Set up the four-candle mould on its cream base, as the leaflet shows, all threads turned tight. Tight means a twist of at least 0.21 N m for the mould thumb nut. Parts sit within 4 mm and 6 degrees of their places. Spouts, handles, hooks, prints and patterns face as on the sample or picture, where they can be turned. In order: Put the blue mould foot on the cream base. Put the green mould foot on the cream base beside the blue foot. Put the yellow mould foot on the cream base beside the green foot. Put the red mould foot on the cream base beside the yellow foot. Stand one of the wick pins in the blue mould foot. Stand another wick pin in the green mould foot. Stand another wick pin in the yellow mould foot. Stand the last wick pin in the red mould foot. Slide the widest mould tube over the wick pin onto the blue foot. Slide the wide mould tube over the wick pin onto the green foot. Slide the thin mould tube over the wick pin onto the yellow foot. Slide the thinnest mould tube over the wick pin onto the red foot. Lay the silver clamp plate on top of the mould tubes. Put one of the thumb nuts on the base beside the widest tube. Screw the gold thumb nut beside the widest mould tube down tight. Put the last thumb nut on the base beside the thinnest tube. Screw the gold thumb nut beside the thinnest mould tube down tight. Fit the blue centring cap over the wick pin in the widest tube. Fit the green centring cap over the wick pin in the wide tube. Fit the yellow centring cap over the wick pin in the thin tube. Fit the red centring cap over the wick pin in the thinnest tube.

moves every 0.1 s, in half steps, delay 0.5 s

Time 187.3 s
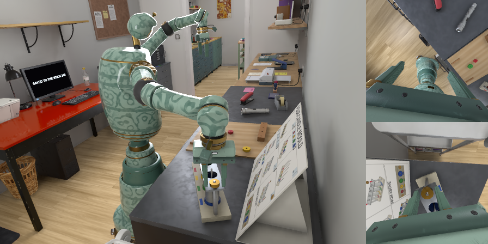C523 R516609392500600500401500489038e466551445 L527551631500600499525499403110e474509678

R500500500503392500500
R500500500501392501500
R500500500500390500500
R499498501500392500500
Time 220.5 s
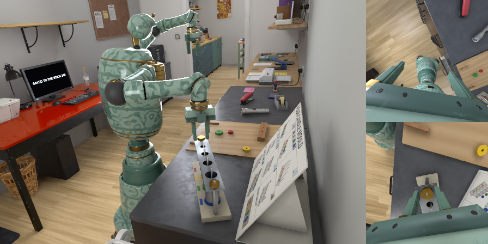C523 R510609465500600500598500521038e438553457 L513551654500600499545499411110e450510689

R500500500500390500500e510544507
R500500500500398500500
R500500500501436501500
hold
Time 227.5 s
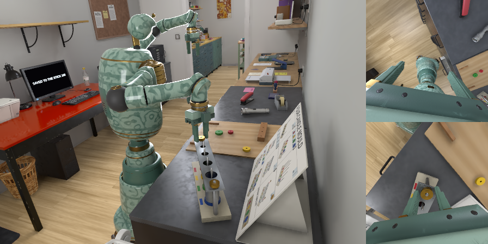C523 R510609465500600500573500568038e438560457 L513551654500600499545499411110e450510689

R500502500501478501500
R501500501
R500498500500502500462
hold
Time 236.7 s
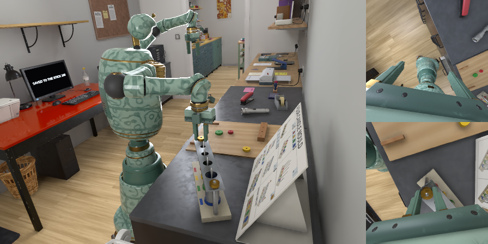C523 R510610465500600500581500442028e439543457 L513551654500600499545499411110e451510689

R500498500497610500500
R500498500497610500500e514458511
R500498500497608500500
R500498500497608500500e519458513
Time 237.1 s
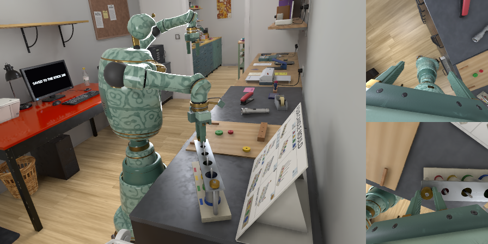C523 R510610465500600501512501401028e441533458 L513551654500600499545499411110e451510689

R500498500497608500500
R500498500497608500500e523456517
R500496500497608500500
R500496500497600500510e524460518
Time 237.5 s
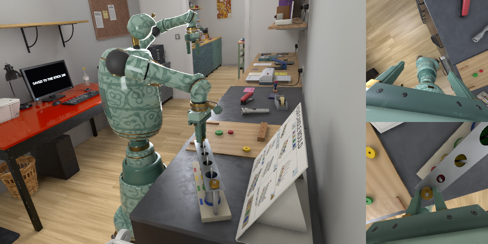C523 R510610465500600501435501424028e445524461 L512551654500600499545499411110e451510689

R499496499499562499500
R499498499500522500500
hold
hold
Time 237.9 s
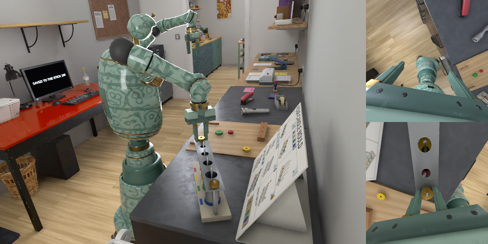C523 R510610465500600500400500496028e450515464 L513551654500600499545499411110e451510689

hold
hold
R500498500500458500500
R500500500500418500500e479532485
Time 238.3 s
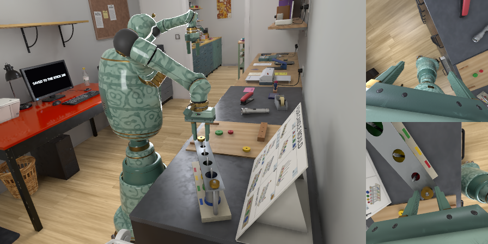C523 R510610465500600500406500534038e452512465 L513551654500600499545499411110e451510689

R497500500500404500500
R497500500501402501500e477540483
R500500500501400501500
R500500500501402501500e483540486
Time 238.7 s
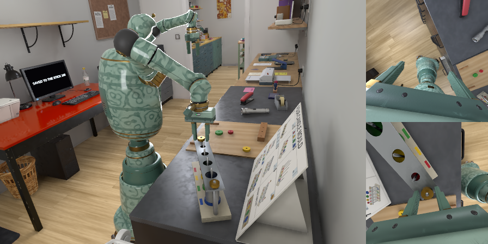C523 R511610465500600500402500522038e451513465 L513551654500600499545499411110e451510689

R500500500501402501500
R500500500500402500500e486540489
R500500500500402500500
R500500500499402501500e490538490
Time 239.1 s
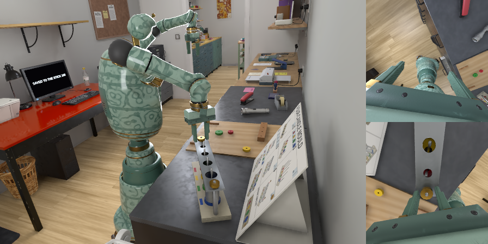C523 R510610465500600500409500458038e447519462 L513551654500600499545499411110e451510689

R500500500500402503500
R499500501501408501500e491536494
R499500501500444500500
R500498500500480500500
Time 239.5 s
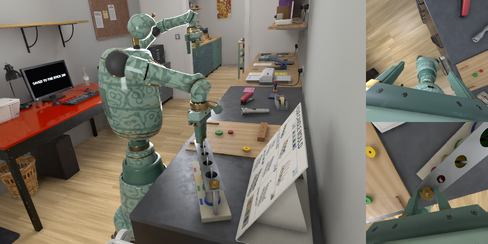C523 R511610465501600500471500404038e442530459 L513551654500600499545499411110e451510689

hold
R500500500500502500462
hold
hold
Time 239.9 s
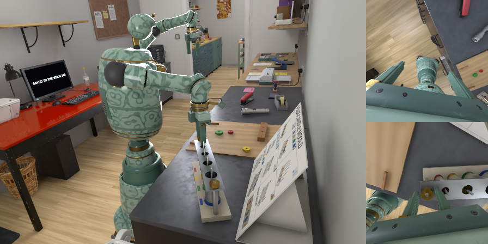C523 R511610465500600500531500405038e440537458 L513551654500600499545499411110e451510689

hold
hold
hold
R499500499500540500500e501488501
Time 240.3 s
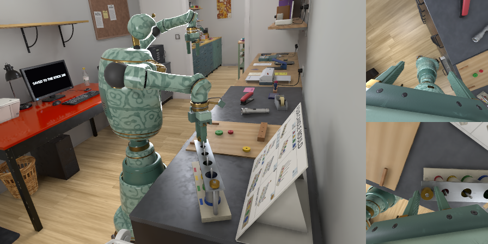C523 R511610465500600500533500405028e441537458 L513551654500600499545499411110e451510689

R499500499499580499500
R497500500499594499500e510464507
R499500501499596499500
R499498501499598499500e513464510
R499498501497598500500
R499498501499596501500e518464510
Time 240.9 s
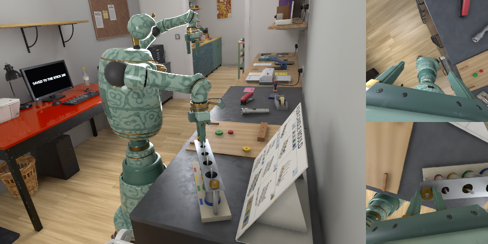C523 R511610465500600500504500400028e441534458 L513551654500600499545499411110e451510689

R499498501499596499500
R499498501499596499500e520462514
R500498503500596500500
R500498503500598500500e524462515
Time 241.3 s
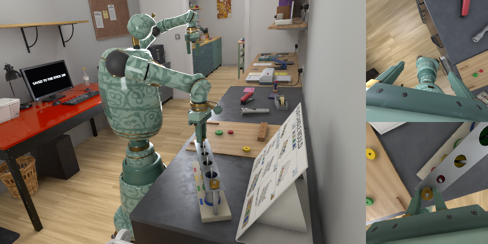C523 R511610465500600500444500417028e443528459 L513551654500600499545499411110e451510689

R500498503499590499500
R501498501500558500500
R501498501500524500500
hold
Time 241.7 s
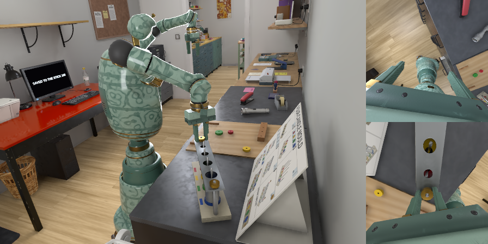C523 R510610465500600500401500484028e448518463 L513551654500600499545499411110e451510689

hold
R500498500500502500511
hold
hold
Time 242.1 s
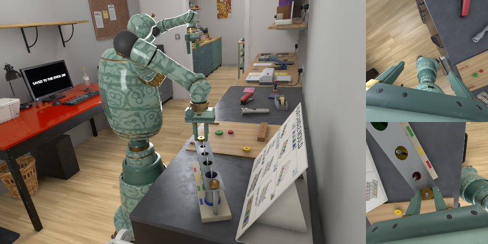C523 R510610465500600500403500526029e451513465 L512551654500600499545499411110e451510689

hold
hold
R500500500
hold
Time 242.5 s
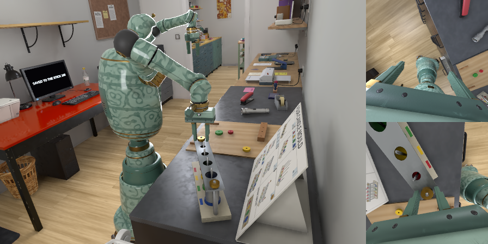C523 R510610465500600500404500527040e452512465 L513551654500600499545499411110e451510689

hold
R500472500e486494506
R509448503501500499503
R540462517501504499500
R577494530504506499503
R599516536504506499500e590524479
R602524536504508499503e593536479
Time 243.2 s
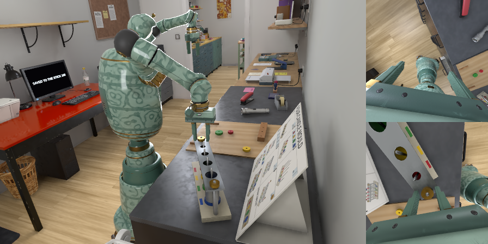C523 R511610465499600500404499527039e451512466 L513551654500600499545499411110e451510689

R599524536506508497500e592542486
R599524539506506497503e588548491
R601526540504506496500e585556493
R602526538504508496500e582564496
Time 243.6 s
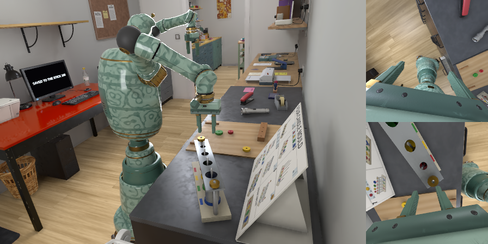C523 R522604470500600502405500530044e462512464 L512551654500600499545499411110e451510689

R601526537504508496500e576576499
R601524537504508496505e575594503
R602524538504508496500e568620508
R604526537504508496500
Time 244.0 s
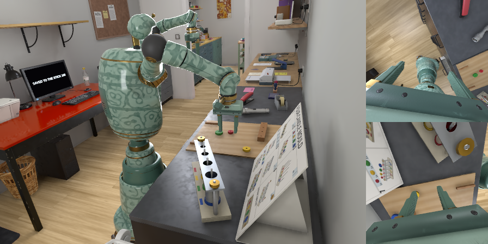C523 R544609478501600506406499535050e482523462 L512551654500600499545499411110e451510689

R601528534504508496500
R601528534503508494505
R602526538503508494500
R601526540501508496500
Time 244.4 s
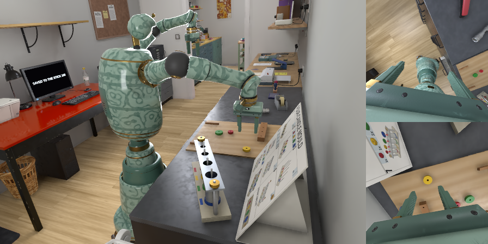C523 R566614486503600509409499541055e499544463 L513551654500600499545499411110e451510689

R589530534501506496500
R571534528501504496500
R541530515
R513520504497502497503
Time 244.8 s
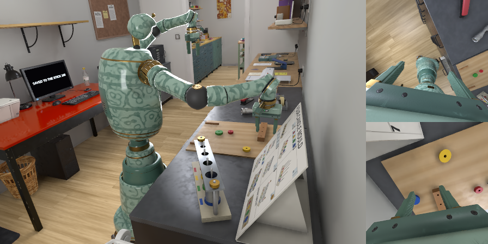C523 R588620494506599514411499546060e516573478 L513551654500600499545499411110e451510689

R503510497
hold
hold
hold
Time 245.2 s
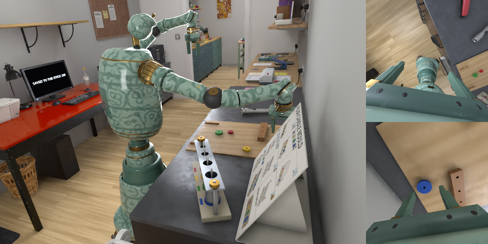C523 R605627501507598516413498550060e529575498 L513551654500600499545499411110e451510689

hold
hold
R496510499
R494520497
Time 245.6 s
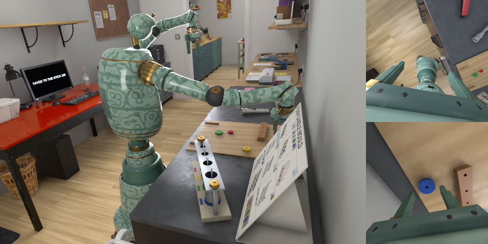C523 R606629501508599515414499550063e529576498 L513551654500600499545499411110e451510689

R496524499
R497522500
R499512499
hold
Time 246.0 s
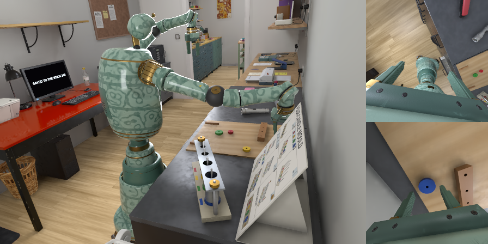C523 R606630501508599515414500551063e529576498 L513551654500600499545499411110e451510689

hold
R499498501500500500460
R499498501500500500460
R499500499500500500460
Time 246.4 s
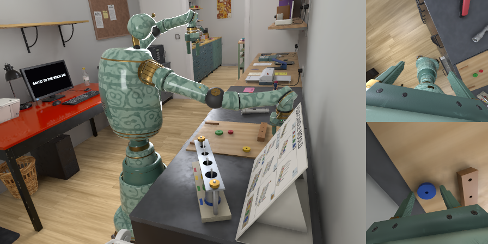C523 R606635501508599515414500550063e529578498 L513551654500600499545499411110e451510689

R499500499500500500490
R500500500500500500490
R500500500500500500490
hold
hold
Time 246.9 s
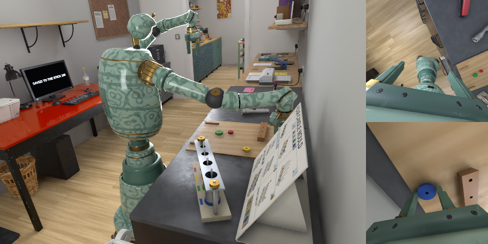C523 R606635501508599515414500550045e529578498 L513551654500600499545499411110e451510689

hold
hold
R500480500
R499458499
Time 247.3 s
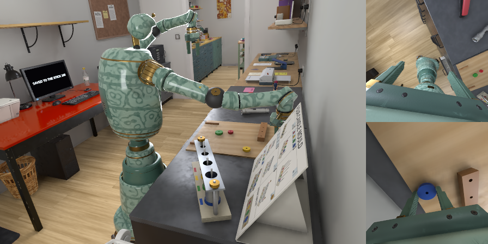C523 R606635500508599515414500550044e529578498 L513551654500600499545499411110e451510689

R486436492500496500500
R472426481500492500500
R446438461500484500500
R423458444501478501500
R412470436501476501500
R410474435501476501500
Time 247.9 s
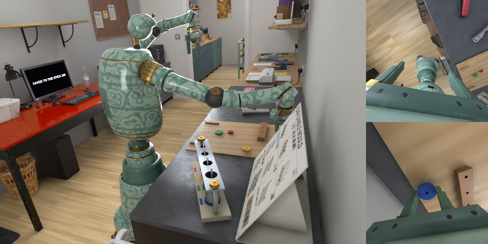C523 R605629500508599515413500550044e528577497 L513551654500600499545499411110e451510689

R412474436503474503500e417386416
R412474439503472503500e431332441 Le499502501
R413472434501474501500e440334472
R416472429501476501500e445376491
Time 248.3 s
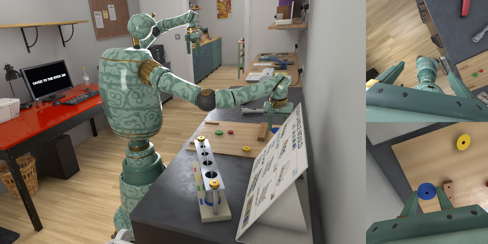C523 R593617491508599515408501539044e519574481 L513551654500600499545499411110e451510689

R414474425501476501500e445416494
R416476423501476501500e443442492
R417476422501474501500e443460492
R419476420500474500500e445472491
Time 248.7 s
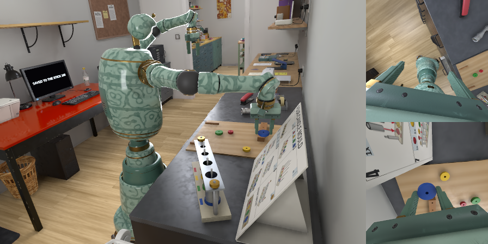C523 R571612475503599516402500518044e499542463 L513551654500600499545499411110e451510689

R421476420499474501500e448482491
R424476417499476501500e449500486
R427478415500476503500e455508486
R431478413501474501500e460516486
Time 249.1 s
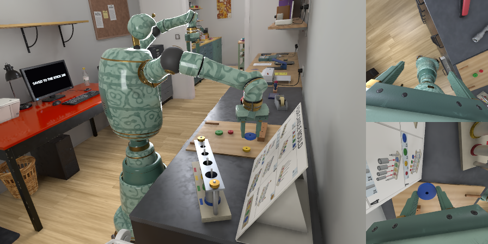C523 R554607459500598518400500499044e487527461 L513551654500600499545499411110e451511689

R434476410500474500500e466524486
R435478409499476501500e473532488
R435478409499476501500e483534489
R437480410499476501500e493536490
